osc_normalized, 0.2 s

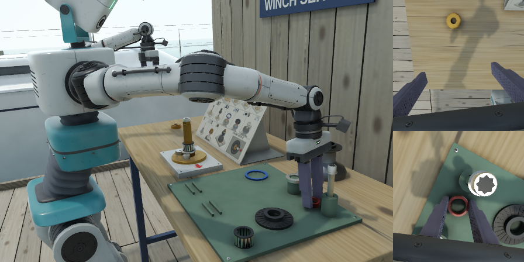R 482 -548 18, 2 -12 -99, -99 -16 1, 40. L 450 379 219, 0 0 -100, 0 -100 0, 128. Base. Camera -129 -1034 429, 48 83 -28, 86 -51 -5

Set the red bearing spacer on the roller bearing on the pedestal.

[-0.018, 0.074, 0.214, 0.000, -0.001, 0.039, 0.51, 0.000, 0.000, 0.000, 0.000, 0.000, 0.000, -1.00, 0.000, 0.000, 0.000]
